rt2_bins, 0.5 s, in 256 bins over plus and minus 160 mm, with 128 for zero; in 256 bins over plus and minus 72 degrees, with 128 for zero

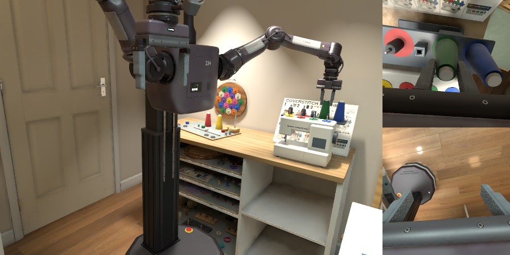R 399 -433 1201, 0 0 -100, 0 -100 0, 110. L 433 664 1049, 0 0 -100, 99 17 0, 34. Base. Camera 839 -816 1251, -65 71 -25, 73 68 3

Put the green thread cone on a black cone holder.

0 128 128 128 128 128 128 0 128 128 128 128 128 128 141 128 128 128
